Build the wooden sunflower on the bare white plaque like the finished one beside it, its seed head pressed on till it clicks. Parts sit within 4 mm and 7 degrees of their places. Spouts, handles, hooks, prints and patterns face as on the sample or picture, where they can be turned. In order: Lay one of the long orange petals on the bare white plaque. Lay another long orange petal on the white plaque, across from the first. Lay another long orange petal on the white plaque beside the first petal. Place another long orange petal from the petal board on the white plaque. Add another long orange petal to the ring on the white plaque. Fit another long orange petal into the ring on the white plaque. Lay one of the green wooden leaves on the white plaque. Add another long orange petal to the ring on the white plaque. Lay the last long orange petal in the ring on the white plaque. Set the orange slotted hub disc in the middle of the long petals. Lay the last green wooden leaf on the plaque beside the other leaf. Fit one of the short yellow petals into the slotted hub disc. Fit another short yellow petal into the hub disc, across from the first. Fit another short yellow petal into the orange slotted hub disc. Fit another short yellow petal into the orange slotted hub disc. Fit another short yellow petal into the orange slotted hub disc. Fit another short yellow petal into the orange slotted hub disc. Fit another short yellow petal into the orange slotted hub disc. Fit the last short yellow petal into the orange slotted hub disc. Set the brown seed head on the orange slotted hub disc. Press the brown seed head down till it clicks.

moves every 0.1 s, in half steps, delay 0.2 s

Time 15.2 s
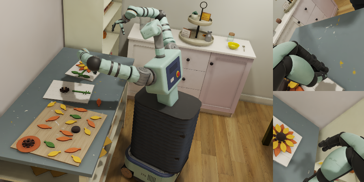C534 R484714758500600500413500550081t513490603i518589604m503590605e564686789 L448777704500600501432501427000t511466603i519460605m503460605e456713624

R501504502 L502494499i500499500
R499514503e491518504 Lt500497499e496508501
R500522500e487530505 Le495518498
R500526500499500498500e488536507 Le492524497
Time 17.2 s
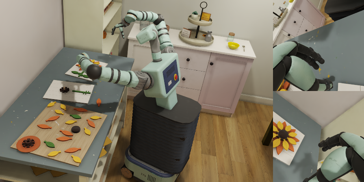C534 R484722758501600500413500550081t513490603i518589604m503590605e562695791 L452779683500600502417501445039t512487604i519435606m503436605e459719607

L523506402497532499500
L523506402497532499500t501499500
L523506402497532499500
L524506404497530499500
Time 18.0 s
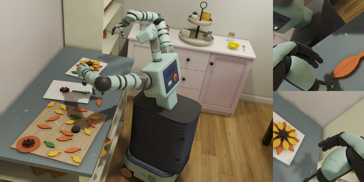C534 R484722758501600500413500550081t513490603i518589604m503590605e562695791 L461784642501600501401501487040t513487604i518434606m503435605e474722583

L505502485
hold
hold
hold
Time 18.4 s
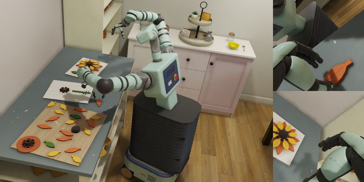C534 R484722758501600500413500550081t513490603i518589604m503590605e562695791 L462784640501600500401501490040t513487604i518434606m503435605e476723581

L504506500500502500500
L504514500
L504518500501502502500
L504518500
L504518500
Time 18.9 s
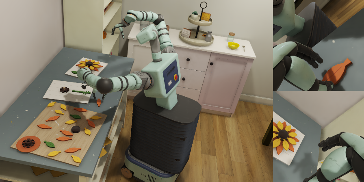C534 R484722758501600500413500550081t513490603i518589604m503590605e562695791 L462788640501600500400501491040t513487604i518434606m503435605e475723582

L502518499
L502516499
L503512501t500497500i500504500m500503500
L503506501t500495500i500506500m500505500
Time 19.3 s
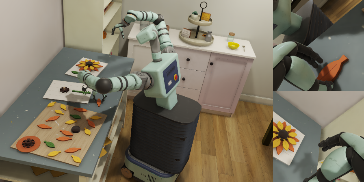C534 R484722758501600500413500550081t513490603i518589604m503590605e562695791 L462792640501600500400501491040t513487604i518434606m503435605e474724582

L503504501i500506500
Lt500496500i500506500m500505500
Lt500496500i500507500m500505500
Lt500496500i499507499m500505500
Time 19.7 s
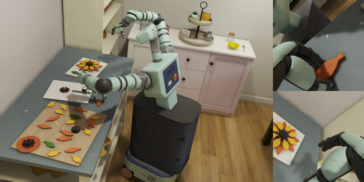C534 R484722758500600500413500550081t513490603i518589604m503590605e562695791 L463793640501600500400501491031t513483604i518439606m503440605e473724583

Lt500501500i499509499m501500500
L497500499t500499500i500504499m501501500
Lt500495499i500505499m500502499
Lt501489498i500506498m500504499
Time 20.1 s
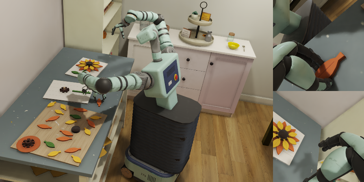C534 R484722758501600500413500550081t513490603i518589604m503590605e562695791 L463793640501600500400501491029t513483605i518442606m503442606e473724583

L502500499t501487498i499508498m500504499
hold
hold
L502494499
L502486499
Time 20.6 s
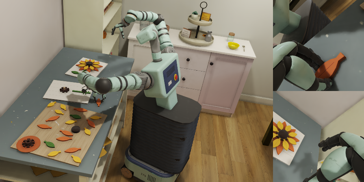C534 R484722758501600500413500550081t513490603i518589604m503590605e562695791 L462793640500600500400500491027t513482605i518442605m503443605e473724583

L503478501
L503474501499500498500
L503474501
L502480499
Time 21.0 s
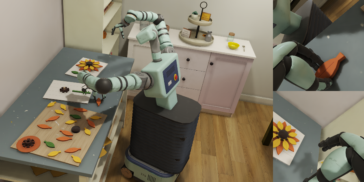C534 R484722758501600500413500550081t513490603i518589604m503590605e562695791 L462791640501600500400501491027t513482605i517442606m503443606e474723582

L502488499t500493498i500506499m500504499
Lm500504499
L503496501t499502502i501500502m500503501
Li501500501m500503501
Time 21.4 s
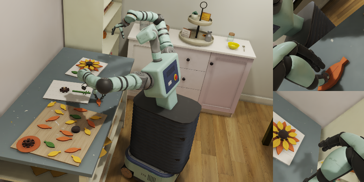C534 R484722758501600500413500550081t513490603i518589604m503590605e562695791 L462788640501600500400501491008t514470602i517451604m504447604e475723582

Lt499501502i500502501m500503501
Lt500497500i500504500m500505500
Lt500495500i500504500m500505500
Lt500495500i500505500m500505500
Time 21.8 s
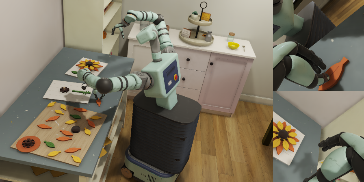C534 R484722758501600500413500550081t513490603i518589604m503590605e562695791 L462787640501600500400501491007t513472604i518452605m504451605e475723582

Lt500503500i500497500m500495500
L501500502500496500500t500511500i500488500m500488500
L501502502501490497500t500516500i500483500m500486499
L500504500501488497500t500515500i500483500m500486500
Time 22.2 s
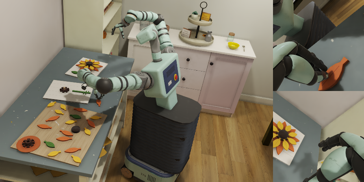C534 R484722758501600500413500550081t513490603i518589604m503590605e562695791 L462788640501600500401501490008t513472604i518452605m504450605e475723582

L500504500500490500500m500490500
L501504502500492500500
L501502502500492500500i500498500m500497500
L501502502500494500500
